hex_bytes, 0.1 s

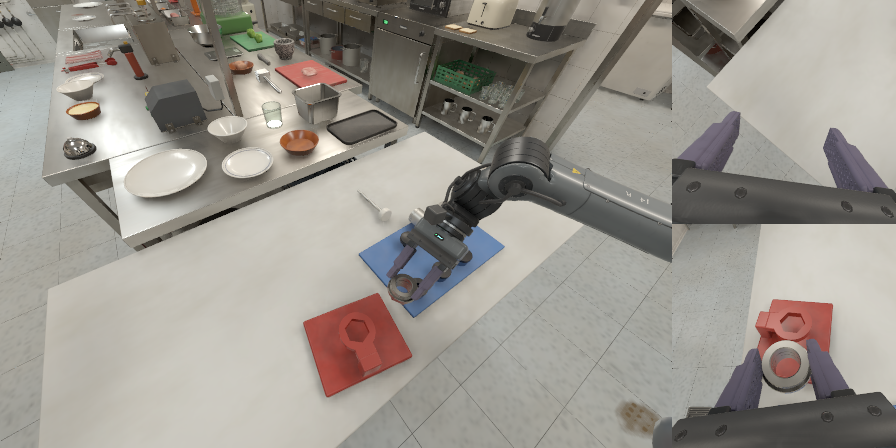R 134 449 233, -58 64 -50, -66 0 75, 50. L -513 298 43, 10 84 53, 89 16 -43, 94. Base. Camera 616, 0 76 65, 100 0 0

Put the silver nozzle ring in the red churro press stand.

88D8468F08B77FE767936800800800800800800000800800800
